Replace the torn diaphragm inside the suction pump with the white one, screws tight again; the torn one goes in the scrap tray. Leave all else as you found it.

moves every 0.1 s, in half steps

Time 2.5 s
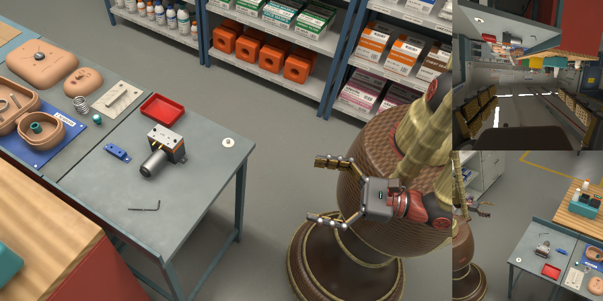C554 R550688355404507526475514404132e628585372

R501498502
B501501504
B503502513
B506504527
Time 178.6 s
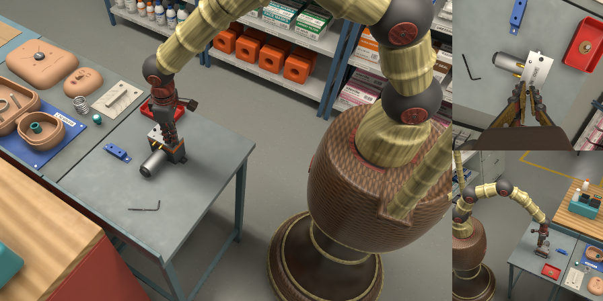C554 R458727423500600500522500598008e533583409

R506498501500538500500
R506498501500544500500
R507498502498570501500
R507498502497598500500
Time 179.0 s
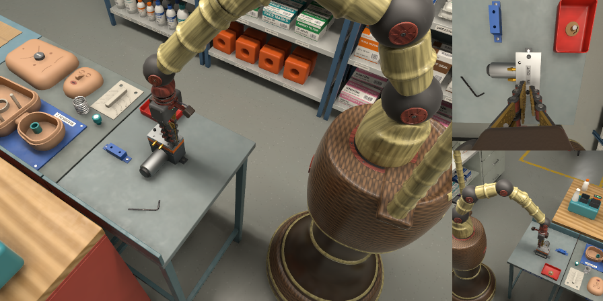C554 R458727424500600500557500582008e533583410

R510498502499614498500
R508498501500616500500
R510498500500616500500
R509498498498612501500
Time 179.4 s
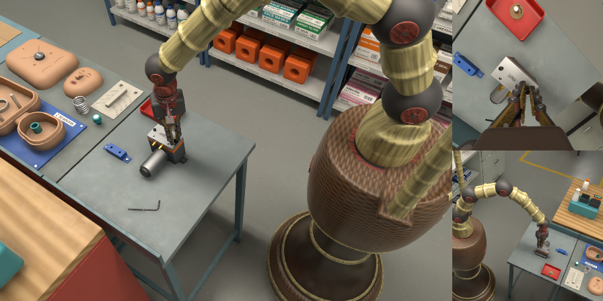C554 R459727424500600500598500522008e534583410

R507498497500584500500
R505498496500556500500
R505498496497542500500
R503498497498538501500
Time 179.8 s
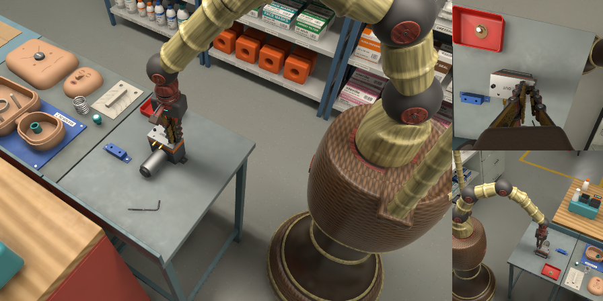C554 R460727424500600500592500462008e534583410

R503498497500538500500
R503498497500542500500
R503498495498570501500
R505498493498600501500
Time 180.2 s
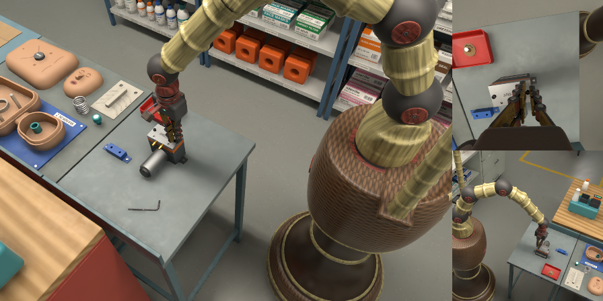C554 R461727424500600500571500430008e535582410

R505498493498614501500
R503496500500496500500
R500498503500446500504
hold
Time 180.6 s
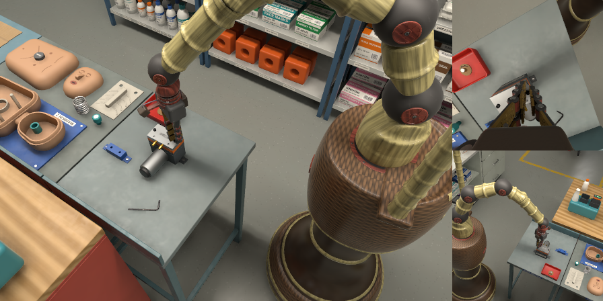C554 R461727424500600500556500417008e535582410

hold
hold
R502498499500498500510
R502498499500498500508
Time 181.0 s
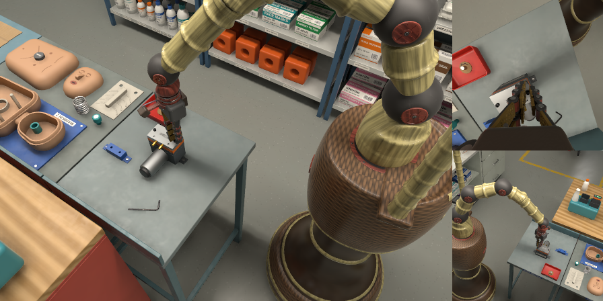C554 R461727424500600500557500418011e535582410

hold
R501496502
hold
hold
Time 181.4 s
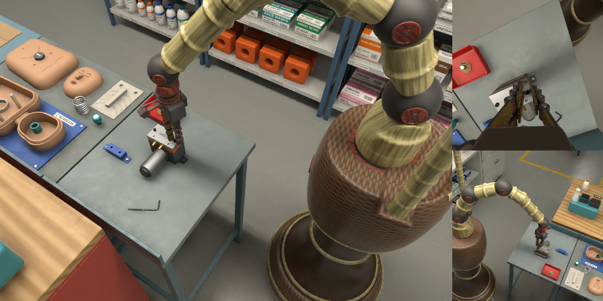C554 R461727424500600500557500418018e535582410

hold
hold
hold
R493474485500478503500
R481454469500454503500
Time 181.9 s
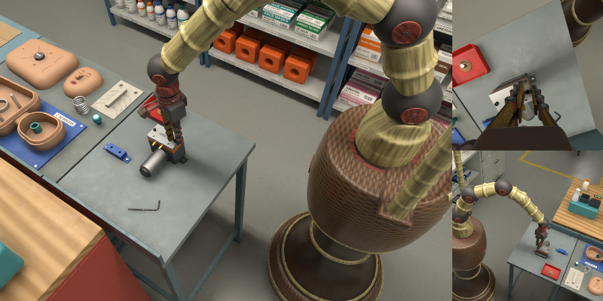C554 R460725423500600500562500422016e535581409

R472462456501434502500
R469486448502422499500
R463498445500416497500
R461498444500414500500
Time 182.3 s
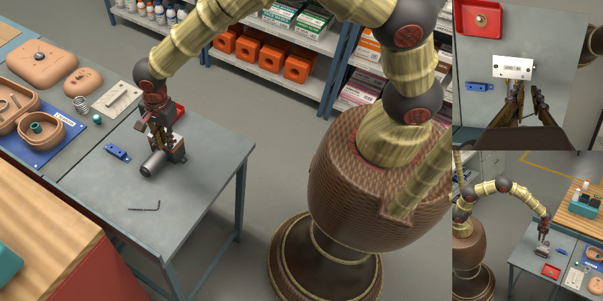C554 R453721411500600501594500466016e533582403

R465498446498414501500
R466502445498414501500
R465510444500416500500
R465518444500416500500
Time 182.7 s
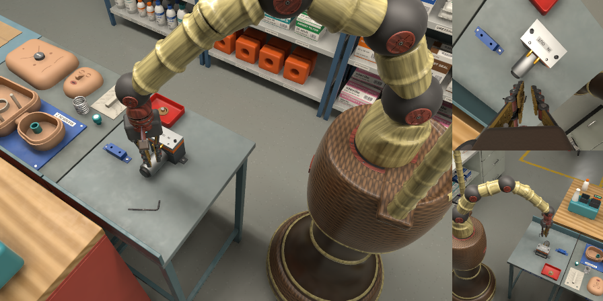C554 R445722399500600500596500529016e528586397

R463524445500414500500
R463526445498414501500
R463532445498414501500
R465538446500416503500
